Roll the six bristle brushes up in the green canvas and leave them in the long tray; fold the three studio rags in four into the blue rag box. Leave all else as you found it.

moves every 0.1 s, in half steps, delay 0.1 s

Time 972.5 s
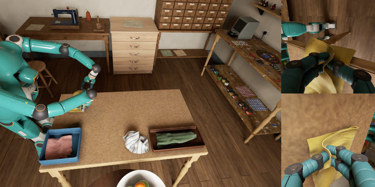C543 R402741461450583525414450490000t500495643i512504645m488501645e375681399 L398741510451586487586550510000t500504642i512495644m488495644e363672552

R500502500496498501500 L500504500500500502500
R500504500494496503500 L502506500
R500506502492496503500 L502508500500500502500
R500506500492496501500t500514492 L502506500500500502500
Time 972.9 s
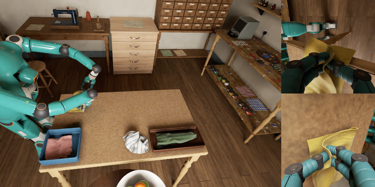C543 R402742461448583522415449490000t500495643i512504645m488501645e376681401 L399742510451586487586551510000t500504642i512495644m488495644e363673551

R500502500494496499500t500510495i500491495m500493496
R500500500494496497500t500501500i500500499m500502500 L502500500t500486493
R502500500t500494503i500506501m500509502 L504500501500500498500t500491496i500507498m500508497
R504500501496498497500t500491503i500508501m500511502 L504500501501500496500t500501500i500499500m500499500
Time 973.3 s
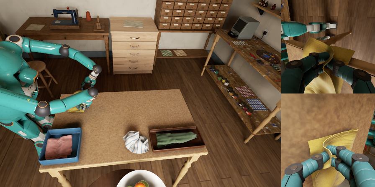C543 R402742461448584516414449490000t500496643i512505645m488502645e376680404 L399742510450586487585551510000t500504643i512495644m488495644e363673550

R506500501497498496500t500489503i500508501m500511502 L506498501501500494500t500508503i500494503m500494502
R508498501497498494500 L506498501501500494500t500511503i500492502m500492502
R508498501t500497500m500503500 L506498501501500494500t500511503i500492502m500492502
R508498499499500496500t500499500i500502500m500502500 L506498501501500494500t500507501m500495501
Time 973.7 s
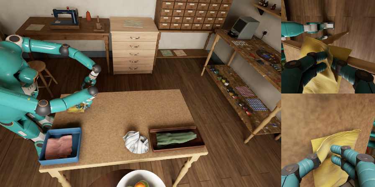C543 R404742461451586514413452490011t500485646i512513647m488514647e377679405 L400742510453588488587548510006t500512645i512489646m488489646e363673551

R506500501497498494500 L508498501501500492500t500502500i500498500
R506500501497498492500t500498500i500502500m500502500 L508498501501500492500t500501500i500498500m500498500
R508498501499498494500 L506498501501500492500
R508498499499498494500t500497500i500502500m500502500 L508500501501500492500t500502500i500498500m500498500
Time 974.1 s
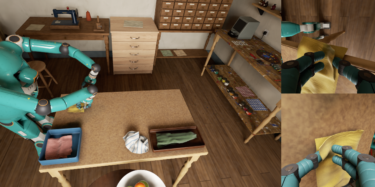C543 R405742461455588512411456490014t500484646i512515647m488515647e377678405 L402742510458590488590543510014t500516646i512485647m488485647e363671553

R508500501497498492500 L508500499501500490500
R508500501497500490500t500498500i500502500m500502500 L506500501501500490500t500502500i500498500m500498500
R506500501498500486500 L506500501502500488500
R506502499498498484500t500498500i500502500m500502500 L508500501504500486500t500502500i500497500m500497500
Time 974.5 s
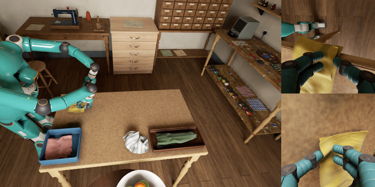C543 R408742461462592509408463490019t500481646i512517647m488517647e377677403 L404742510466594489593535510018t500518646i512483647m488483647e362670556

R506502501500498484500i500502500 L508500501504500484500i500498500
R508502501500500482500t500498500i500502500m500502500 L508502499502500482500t500503500i500497500m500497500
R508502501498500482500 L508502501502500484500
R508502499498500482500t500498500i500502500m500502500 L508500501504500484500t500502500i500498500m500498500
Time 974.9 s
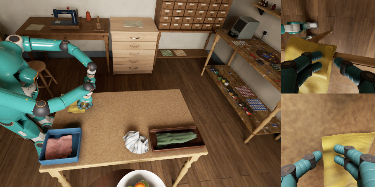C543 R409742461473596509404474489022t500480646i512519647m488519647e377676400 L406742510477597491596524511023t500520646i512481647m488481647e361669559

R508500501498498482500 L508498499504500484500
R508500501498498484500i500502500m500502500 L508498499502500486500t500502500i500499500m500498500
R508500501500500488500 L508500499502500488500i500499500
R508500501499500490500t500499500 L508500501503500490500i500498500
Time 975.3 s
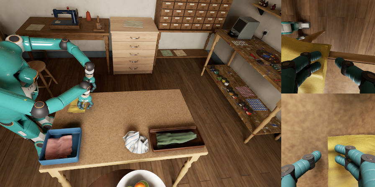C543 R411743462485599507402486489026t500478646i512521647m488521647e377675397 L408742510487599493598514511026t500522646i512479647m488479647e361667562

R508500501497500490500i500501500 L508500501503500490500i500499500
R508500501497500490500m500501500 L508500501503500490500t500501500i500499500m500499500
R508500501499500490500 L508500501503500492500i500499500
R508500501499500490500t500499500i500501500 L508500499501500492500t500501500m500499500
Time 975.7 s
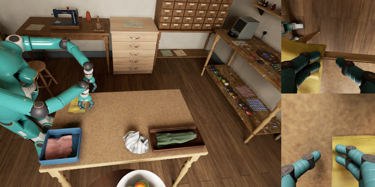C543 R413743462493600506401493489027t500477646i512522647m488522647e377674396 L410742511494600495599506511029t500523646i512478647m488478647e360666564

R508500499499500492500 L508500499501500492500i500499500
R508498499499500492500 L508500501501500492500
R508494501501500492500 L508494501501500490500
R506490501501500490500 L508488501501500490500
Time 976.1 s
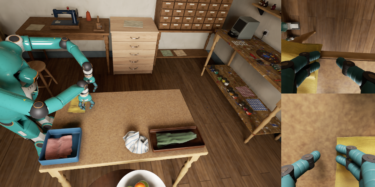C543 R415742462500600505401501489029t500477646i512522647m488522647e377673395 L412742510501600496599499511030t500524646i512477647m488477647e360665565

R506482501501500490500 L506482501501500492500
R504478501501500492500t500498500i500502500m500502500 L504478501501500492500t500502500i500498500m500498500
R498472500501500492500 L500472500501500492500
R490468499501500492500t500497500i500503500m500503500 L492466501501500492500t500503500i500498500m500497500
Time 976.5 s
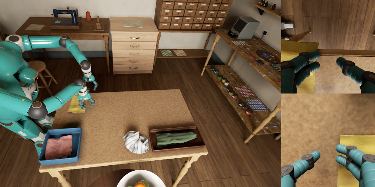C543 R417738462506600506401507489030t500476646i512523647m488523647e377672393 L413738511507600497599493511032t500525646i512476647m488476647e359663566

R484462498501500492500 L484460502501500492500
R480458495501500492500t500498500i500503500m500503500 L479458503501500492500i500498500
R476458497501500492500 L477458505501500492500
R476462495501500494500t500497500i500503500m500503500 L477460505501500492500t500502500i500497500m500498500
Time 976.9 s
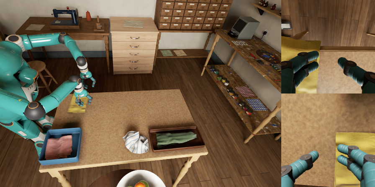C543 R413730461513599507402514489036t500473646i512526647m488526647e376668389 L409730511513599498599487511036t500527646i512474647m488474647e358658571

R480468495501500494500 L479468503503500494500
R486476498 L486476502503500496500
R492486499500500498500 L494486501500500498500m500499499
hold
